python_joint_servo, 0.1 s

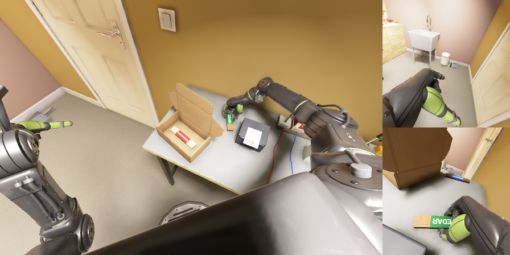R joints 45 53 -53 56 114 -68 -58, 484 -365 15, -25 24 -94, 69 73 0, 19, tips 16 22 125, 15 68 126, 7 44 74, -10 41 66, -22 39 59. L joints 21 12 -3 143 -19 -113 80, 449 293 279, 71 -18 -68, -25 -97 -1, 72, tips 15 12 123, 16 -105 124, 6 -44 74, -10 -40 66, -21 -39 60. Torso joints 456. Base. Head -18 55. Camera 91 -23 614, 54 -18 -82, -31 -95 0
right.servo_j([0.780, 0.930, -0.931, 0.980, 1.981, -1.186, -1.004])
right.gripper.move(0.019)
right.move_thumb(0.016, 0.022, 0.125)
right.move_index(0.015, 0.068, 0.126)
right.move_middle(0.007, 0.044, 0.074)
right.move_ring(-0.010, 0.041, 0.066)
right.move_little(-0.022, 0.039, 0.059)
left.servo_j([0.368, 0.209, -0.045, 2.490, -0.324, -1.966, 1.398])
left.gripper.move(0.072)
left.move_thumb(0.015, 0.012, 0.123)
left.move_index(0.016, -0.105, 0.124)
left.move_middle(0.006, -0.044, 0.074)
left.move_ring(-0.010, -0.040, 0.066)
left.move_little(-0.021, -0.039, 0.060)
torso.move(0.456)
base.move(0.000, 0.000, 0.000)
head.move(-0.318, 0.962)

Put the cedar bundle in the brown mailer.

right.servo_j([0.778, 0.929, -0.933, 0.978, 1.979, -1.186, -1.006])
right.gripper.move(0.002)
right.move_thumb(0.016, 0.036, 0.122)
right.move_index(0.017, 0.053, 0.122)
right.move_middle(0.007, 0.044, 0.071)
right.move_ring(-0.010, 0.041, 0.063)
right.move_little(-0.021, 0.039, 0.056)
left.servo_j([0.369, 0.209, -0.046, 2.490, -0.325, -1.966, 1.398])
left.gripper.move(0.071)
left.move_index(0.016, -0.106, 0.124)
left.move_middle(0.006, -0.043, 0.075)
